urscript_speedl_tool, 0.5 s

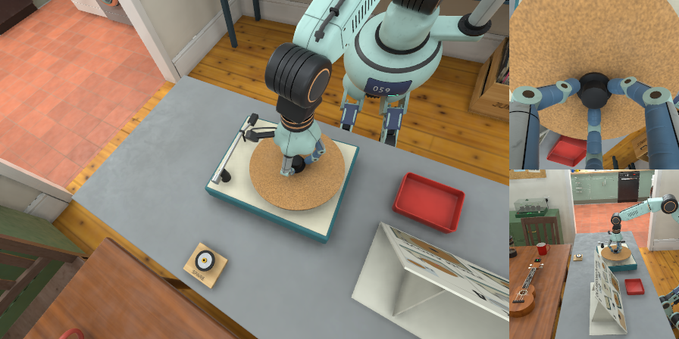R 26 504 287, 0 100 0, 48 0 88, 38, tips 0 -28 146, 23 14 146, -23 14 146. Base. Camera 625, -13 87 47, 99 15 0

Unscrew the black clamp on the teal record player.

speedl(in_tool([0.000, 0.000, 0.000, 0.00, 0.00, 0.00]), a=5)
rq_move(232)
set_thumb([0.000, 0.025, -0.007])
set_index([-0.029, -0.019, -0.012])
set_middle([0.029, -0.017, -0.012])
set_base([0.000, 0.000, 0.000])
